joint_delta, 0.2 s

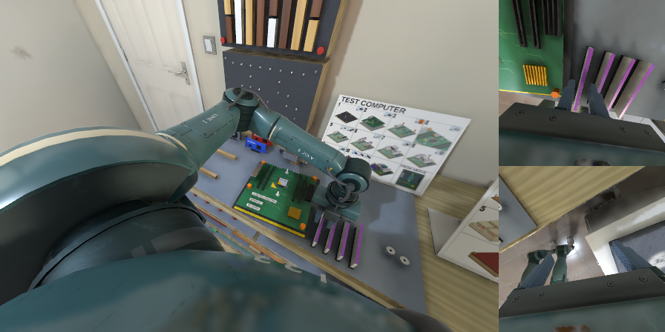R joints 109 83 -103 118 -85 94 -145, 362 -380 216, 0 0 -100, 0 -100 0, 110. L joints 85 27 -105 102 -98 75 -89, 420 79 68, 0 0 -100, 26 -97 0, 26. Torso joints 434. Base. Head 46 44. Camera 86 59 545, 50 51 -70, 72 -69 0

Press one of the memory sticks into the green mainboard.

L483495490488483485499500 B500500500 E499500
